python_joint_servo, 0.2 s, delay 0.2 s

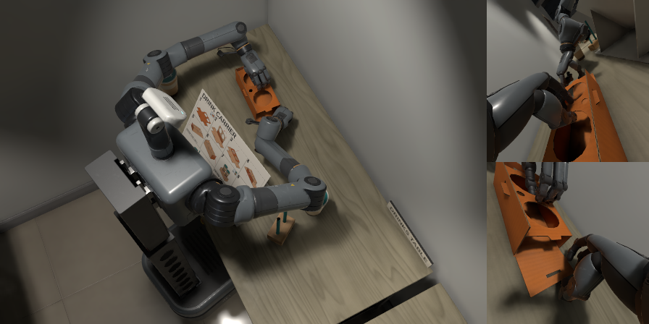R joints 62 37 -96 100 12 -53 91, 549 42 17, 11 4 -99, 93 34 12, 20, tips 16 20 109, 26 69 109, 6 44 75, -13 40 67. L joints 41 48 -35 64 120 -81 -90, 582 218 64, -2 -38 -92, 7 92 -38, 15, tips 17 -30 124, 25 -63 125, 6 -59 122, -14 -63 121. Torso joints 698. Base. Camera -148 -685 1792, 24 35 -90, 77 -64 -4
right.servo_j([1.078, 0.640, -1.674, 1.739, 0.214, -0.926, 1.592])
right.gripper.move(0.020)
right.move_thumb(0.016, 0.020, 0.109)
right.move_index(0.026, 0.069, 0.109)
right.move_middle(0.006, 0.044, 0.075)
right.move_ring(-0.013, 0.040, 0.067)
left.servo_j([0.714, 0.834, -0.611, 1.111, 2.100, -1.415, -1.569])
left.gripper.move(0.015)
left.move_thumb(0.017, -0.030, 0.124)
left.move_index(0.025, -0.063, 0.125)
left.move_middle(0.006, -0.059, 0.122)
left.move_ring(-0.014, -0.063, 0.121)
torso.move(0.698)
base.move(0.000, 0.000, 0.000)

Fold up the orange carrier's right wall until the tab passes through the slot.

right.servo_j([1.084, 0.632, -1.668, 1.736, 0.223, -0.932, 1.591])
right.gripper.move(0.004)
right.move_thumb(0.022, 0.025, 0.106)
right.move_ring(-0.013, 0.041, 0.067)
left.servo_j([0.719, 0.821, -0.619, 1.092, 2.094, -1.419, -1.573])
left.gripper.move(0.013)
left.move_thumb(0.018, -0.033, 0.123)
left.move_middle(0.006, -0.063, 0.125)
